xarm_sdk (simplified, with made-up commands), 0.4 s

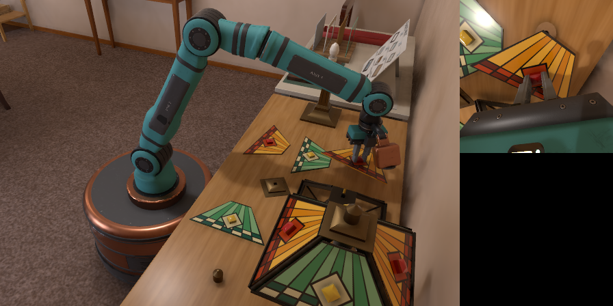R 771 346 74, 1 0 -100, 70 72 0, 21. Base. Camera 1061 -620 809, -53 58 -62, 74 68 1
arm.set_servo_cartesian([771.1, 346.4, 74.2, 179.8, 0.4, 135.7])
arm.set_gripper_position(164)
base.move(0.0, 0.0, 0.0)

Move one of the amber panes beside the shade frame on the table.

arm.set_servo_cartesian([780.2, 307.0, 42.9, 180.0, 0.2, 152.2])
arm.set_gripper_position(0)
